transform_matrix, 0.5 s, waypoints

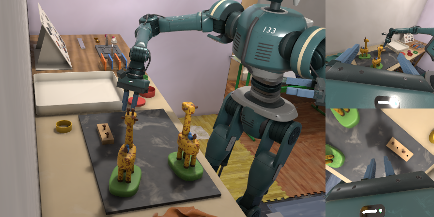R 535 -196 155, 27 15 -95, 49 -87 1, 23. L 299 296 403, 55 -83 -7, -83 -54 -13, 110. Base. Camera 1291 849 845, -59 -66 -46, -78 63 9
right matrix: 0.829 0.487 0.273 0.535 0.465 -0.873 0.145 -0.196 0.309 0.006 -0.951 0.155; gripper: 0.023
left matrix: -0.067 -0.829 0.555 0.299 -0.128 -0.544 -0.829 0.296 0.989 -0.127 -0.070 0.403; gripper: 0.110
base: 0.000 0.000 0.000

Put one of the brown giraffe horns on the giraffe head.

right matrix: 0.924 0.171 0.343 0.569 0.164 -0.985 0.049 -0.286 0.346 0.011 -0.938 0.082
